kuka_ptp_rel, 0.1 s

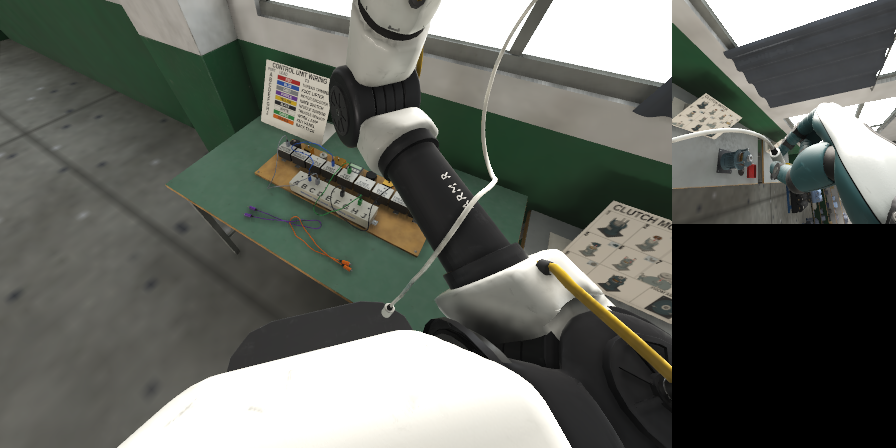R joints 90 -10 116 61 106 114, 244 -341 792, -46 -43 -78, 38 -89 27, 1, tips 16 36 124, 16 60 126, 7 44 64, -10 43 57, -22 41 52. Torso joints 452. Base. Head -12 57. Camera 60 -18 781, 53 -11 -84, -21 -98 0

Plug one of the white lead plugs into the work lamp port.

GRIP(0.0)
